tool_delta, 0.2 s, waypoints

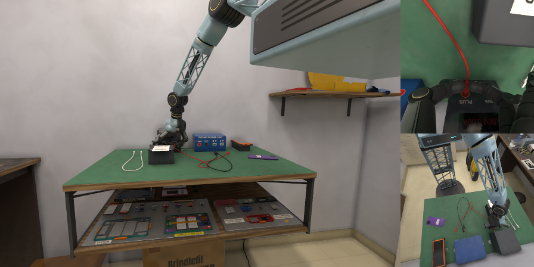R -151 204 1042, -12 95 28, -98 -7 -19, 4, tips 0 -16 158, 30 126 156, 0 11 160, -30 118 162. Camera 1076, 0 12 99, 100 -1 0

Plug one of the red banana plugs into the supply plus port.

R493500502500500500496t500510494i500499500m500486492r500504496
